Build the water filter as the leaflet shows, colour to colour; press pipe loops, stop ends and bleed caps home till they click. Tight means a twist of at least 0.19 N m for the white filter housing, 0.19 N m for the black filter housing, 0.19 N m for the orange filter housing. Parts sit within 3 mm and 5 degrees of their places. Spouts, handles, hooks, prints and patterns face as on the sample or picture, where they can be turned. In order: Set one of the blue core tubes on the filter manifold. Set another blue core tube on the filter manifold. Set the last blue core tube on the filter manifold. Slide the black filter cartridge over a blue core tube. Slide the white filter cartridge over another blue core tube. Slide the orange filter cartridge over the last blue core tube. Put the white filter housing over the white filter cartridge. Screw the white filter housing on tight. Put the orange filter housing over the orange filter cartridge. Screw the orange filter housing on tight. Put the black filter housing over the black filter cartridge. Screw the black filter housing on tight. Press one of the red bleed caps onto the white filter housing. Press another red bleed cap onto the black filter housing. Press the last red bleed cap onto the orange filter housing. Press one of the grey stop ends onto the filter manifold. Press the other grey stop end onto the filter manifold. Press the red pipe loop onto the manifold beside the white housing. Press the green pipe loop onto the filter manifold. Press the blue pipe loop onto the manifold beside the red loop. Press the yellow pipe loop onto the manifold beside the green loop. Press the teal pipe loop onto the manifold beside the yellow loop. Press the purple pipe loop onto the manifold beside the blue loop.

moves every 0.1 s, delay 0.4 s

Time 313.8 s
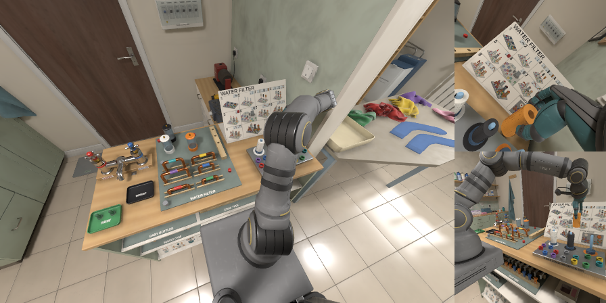C551 R578624396496600509466491593028t512517604i518559605m503558605e537563311 E481551

R508505504t502510498
hold
hold
hold
hold
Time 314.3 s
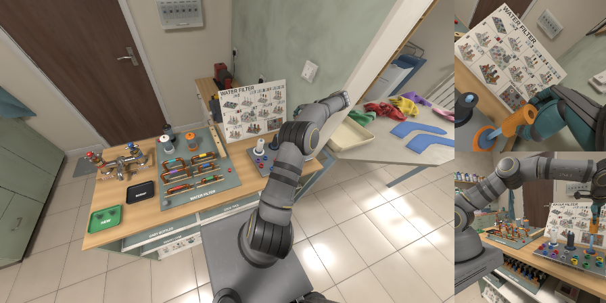C551 R594628402497600509466490594028t512517604i518559605m503558605e551578320 E481551

R499499501
hold
hold
hold
R500502501499500501500
R500505501498500502500
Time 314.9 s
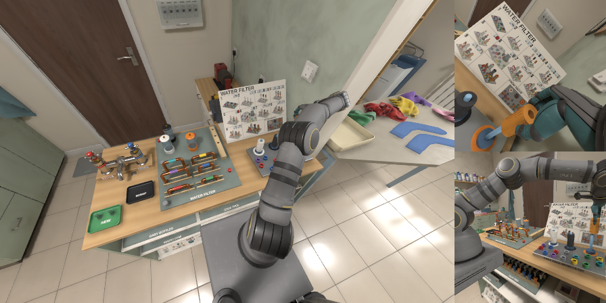C551 R594628403497600509467490594028t513517604i518559605m503558605e551577320 E481551

R500508501
R500509501
R500509500e498504504
R499510500
R499513500
R500518500
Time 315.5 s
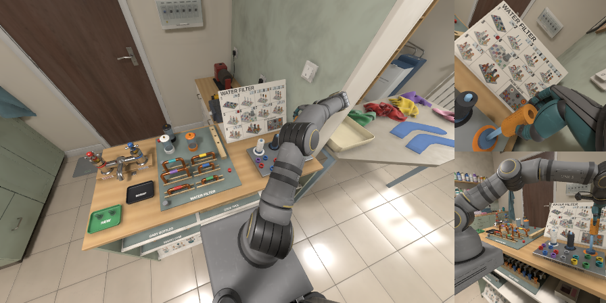C551 R593630403495600508467491594028t513517604i518559605m503558605e552579321 E481551

R500521500
R500523499
R500525499
R500526499
R500523499
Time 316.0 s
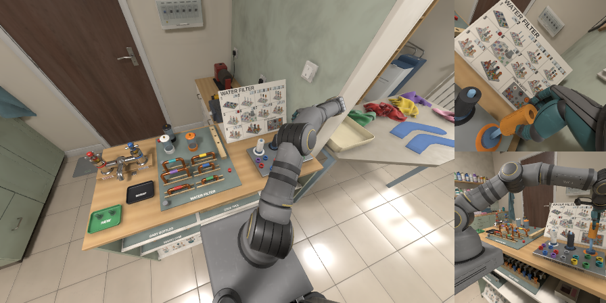C551 R593636403495600507467491594028t513517604i518559605m503558605e552581322 E481551

R499520499
R500515499
R500511499
R500506500
R499504500
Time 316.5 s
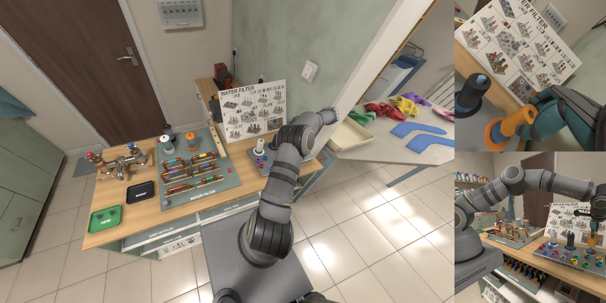C551 R593647403495600507467491594028t513517604i518559605m503558605e552583323 E481551

hold
hold
hold
R500499500t500505499i500496499m500499500
R500498500t499500500i500499500m500499500
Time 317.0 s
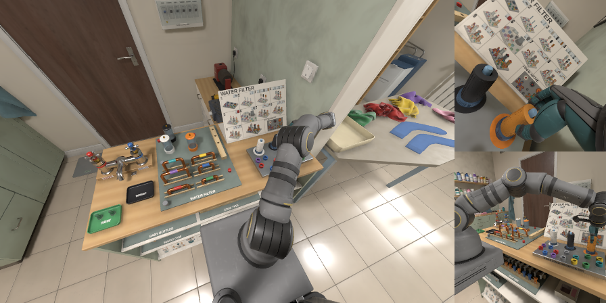C551 R594652402495600508467491594028t513517604i518559605m503558605e553585324 E481551

Rt500499500i500501500m500501500
R500496500t500499500i500502500m500502500
R500485500t500498500i500503500m500503500
R497473500t500497500i500503500m500503500
R484467499499499500500t500492500i500509500m500510500
R468469498499498500500t500487500i500513500m500514500
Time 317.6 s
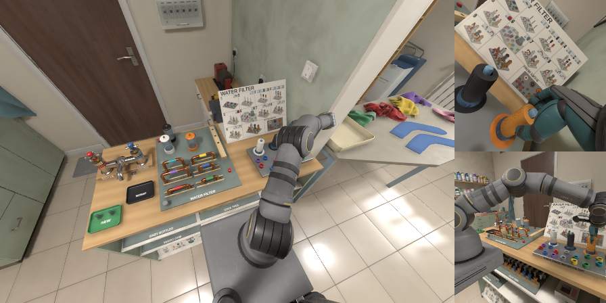C551 R593652402495600508467491594031t512516604i518560606m503559605e553585324 E481551

R452478496t500487500i500514500m500515500e465470490
R442486496499498500500t500492500e460470487
R436493495499497500500e461473485
R436495495499497499500
R436496495499497499500
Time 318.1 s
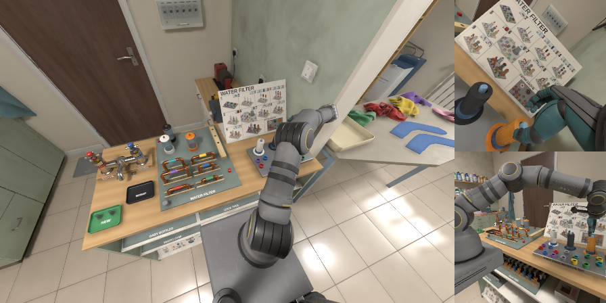C551 R588641402495600507466492594047t512509604i518569606m503568605e548578322 E481551

R436496495499497500500
R436497495499497500500
R437497495499497500500
R436498496499497499500
R436498496499497500500
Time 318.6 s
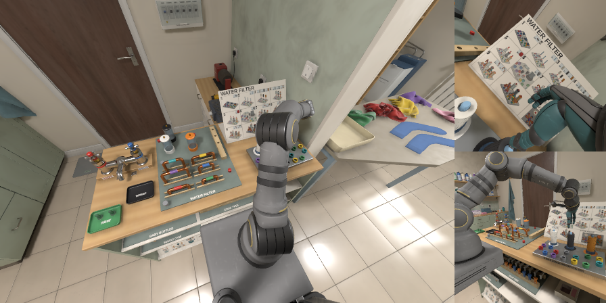C551 R561637399496600506462493592064t512501604i518578606m503578605e532566314 E481551

R436499496499497500500e479494485
R437499495499497500500
R436499495499497499500
R436499495499497499500
R436499495499497500500
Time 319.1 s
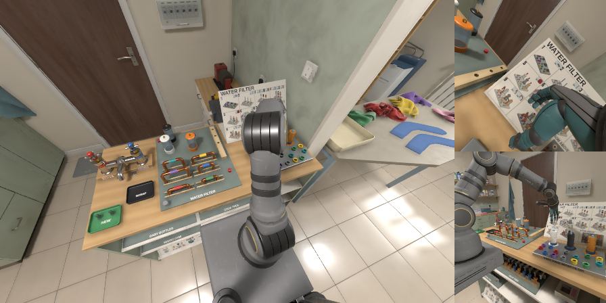C551 R528636397496600505458494590064t512501604i518578606m503578605e521559303 E481551

R437500496499497500500
R437500496
R437500496499497499500e473509495
R437500495e471511496
R436501495499497500500e470514496
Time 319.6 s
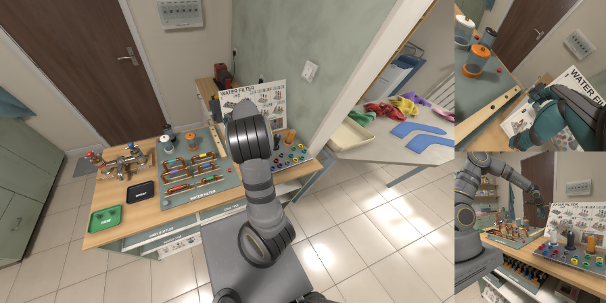C551 R499636394497600503453496588064t512501604i518578606m503578605e512558299 E481551

R436501495500497500500
R437501496500497500500
R437502495500497500500
R437503495499497500500
R437503495499497500500
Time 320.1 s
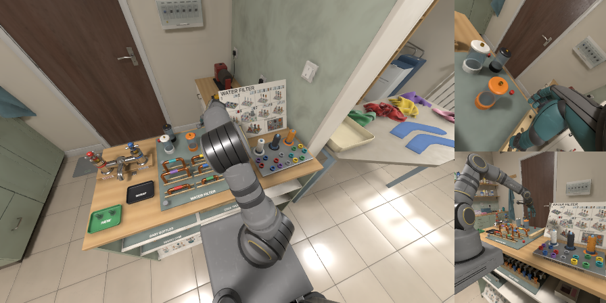C551 R469636391498600501450498586064t512501604i518578606m503578605e499564297 E481551

R438504496500497500500
R442505496500498500500
R448506497500498500500
R459508497500498500500
R471508498500498500500
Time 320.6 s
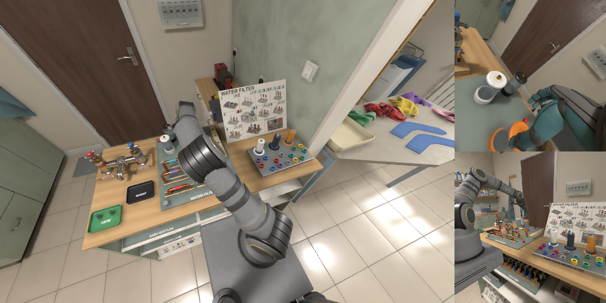C551 R440637388499600500446500584064t512501604i518578606m503578605e486576298 E481551

R485505499
R494502500
hold
hold
hold
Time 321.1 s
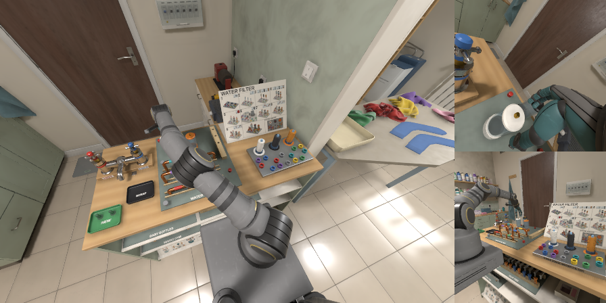C551 R420641387501600500443500582064t512501604i518578606m503578605e481588302 E481551

hold
hold
R503499500
hold
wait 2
R501504501
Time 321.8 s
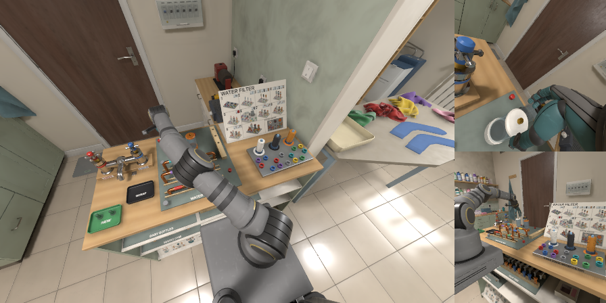C551 R419641387500600500443500582064t512501604i518578606m503578605e481589302 E481551

R501509501
R501512501
R501511500
R501510500
R500510500
R501510500e497505499
